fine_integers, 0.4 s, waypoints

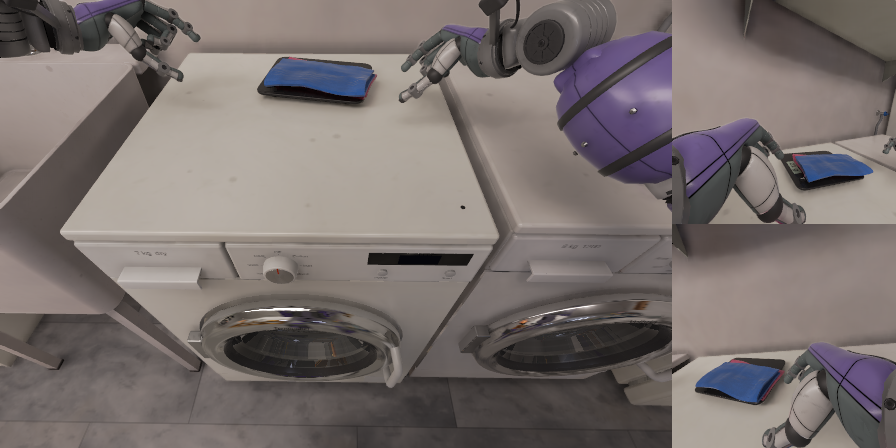R 709 -87 87, 16 69 -71, 99 -10 12, 44, tips 15 6 124, 15 87 125, 6 44 74, -10 40 66. L 719 281 115, 14 -73 -66, -93 13 -34, 45, tips 15 -6 124, 15 -88 125, 7 -43 74, -10 -40 66. Camera 194 4 333, 63 3 -77, 5 -100 0
70880,-8672,8656,-18587,-17684,-8833,4425,1506,628,12408,1519,8746,12509,624,4362,7425,-1027,4016,6581,71889,28141,11490,15437,-20666,10438,4469,1494,-588,12435,1520,-8769,12501,652,-4345,7400,-991,-4019,6574

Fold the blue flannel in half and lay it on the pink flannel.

70025,-14755,10750,-17974,-17544,-8383,4453,1483,556,12431,1524,8758,12511,626,4361,7449,-1025,4001,6595,71899,28150,11477,15441,-20667,10434,4491,1478,-519,12411,1525,-8751,12502,653,-4355,7395,-992,-4004,6566
